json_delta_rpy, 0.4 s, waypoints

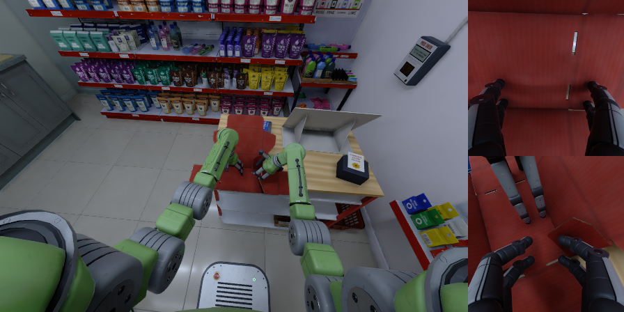R 586 -84 904, 20 48 -86, 92 -38 0, 39, tips 19 -28 147, 18 27 146, -18 28 146, -18 -28 147. L 595 72 875, 0 0 -100, 1 100 0, 126, tips 18 74 147, 18 -74 147, -18 -74 147, -18 74 146. Base. Head 5 52. Camera 106 5 1623, 62 5 -78, 8 -100 0

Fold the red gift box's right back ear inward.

{"right": {"position": {"x": 0.6, "y": -0.4, "z": -1.2}, "rotation": {"roll": -0.2, "pitch": -0.3, "yaw": 0.2}, "grip": 0.33, "thumb": {"thumb_x": -0.2, "thumb_y": -0.5, "thumb_z": 0.3}, "index": {"index_x": 0.0, "index_y": 2.2, "index_z": 0.8}, "middle": {"middle_x": 0.0, "middle_y": 0.1, "middle_z": -0.4}, "ring": {"ring_x": 0.0, "ring_y": -0.3, "ring_z": -0.3}}, "left": {"position": {"x": -1.3, "y": 0.0, "z": -7.0}, "rotation": {"roll": 0.0, "pitch": 0.3, "yaw": -0.3}, "thumb": {"thumb_x": 0.0, "thumb_y": -2.0, "thumb_z": 0.0}, "index": {"index_x": 0.0, "index_y": 1.6, "index_z": 0.7}, "middle": {"middle_x": 0.0, "middle_y": 1.6, "middle_z": 0.1}, "ring": {"ring_x": 0.0, "ring_y": -2.7, "ring_z": 1.3}}, "base": {"forward": 0.9, "left": -0.7, "turn_left": 0.0}, "head": {"pan": -0.2, "tilt": -0.1}}
